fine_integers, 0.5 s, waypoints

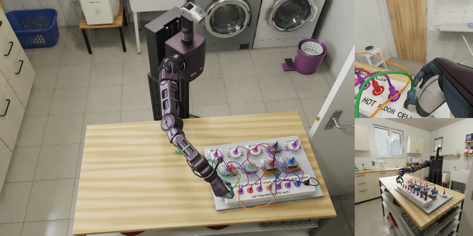R 701 -395 89, 43 56 -71, 80 -60 2, 3, tips 15 27 91, 16 47 92, 5 37 62, -8 34 55, -18 33 50. Base. Camera 984 -978 1427, -44 42 -79, 71 70 -3
70056,-39455,8900,-23534,-11922,-9765,271,1471,2664,9117,1579,4713,9212,532,3678,6238,-791,3388,5522,-1810,3278,4953,0,0,0

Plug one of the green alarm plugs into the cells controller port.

70056,-39455,8900,-23506,-11920,-9781,0,1610,4033,8429,1824,3460,8459,533,3678,5988,-791,3388,5222,-1750,3268,4848,2,0,1
